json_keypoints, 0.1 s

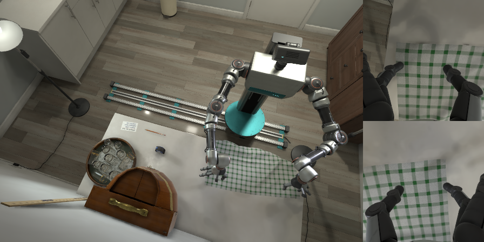R 816 -202 834, 32 0 -95, 7 -100 2, 80, tips 0 -50 145, 23 102 129, 0 48 147, -23 103 129. L 741 306 832, 28 7 -96, 19 -98 -2, 80, tips 0 50 145, 23 -102 129, 0 -48 146, -23 -102 129. Base. Camera 1069 -325 2272, -37 -15 -92, -31 95 -3
{"right": {"points": [778.0, -202.1, 947.7, 812.2, -152.4, 832.6, 819.3, -252.1, 835.0], "thumb": [0.0, -49.9, 145.4], "index": [23.0, 102.4, 129.3], "middle": [0.0, 47.8, 147.0], "ring": [-23.0, 102.8, 128.9]}, "left": {"points": [707.2, 297.5, 947.4, 750.0, 256.9, 831.6, 731.1, 354.9, 833.2], "thumb": [0.0, 49.7, 144.6], "index": [23.0, -102.1, 129.3], "middle": [0.0, -47.8, 146.5], "ring": [-23.0, -102.4, 128.9]}, "base": [0.0, 0.0, 0.000]}

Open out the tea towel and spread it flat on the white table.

{"right": {"points": [775.8, -199.1, 948.4, 803.9, -147.8, 832.1, 811.9, -248.6, 833.5], "thumb": [0.0, -50.6, 145.3], "index": [23.0, 102.3, 129.4], "middle": [0.0, 48.1, 147.0], "ring": [-23.0, 102.9, 128.8]}, "left": {"points": [698.6, 301.9, 948.8, 734.2, 261.0, 830.7, 712.8, 358.5, 832.7], "thumb": [0.0, 49.6, 144.7], "index": [23.0, -101.4, 130.1], "middle": [0.0, -48.3, 146.4], "ring": [-23.0, -101.6, 129.5]}, "base": [0.0, 0.2, 0.000]}
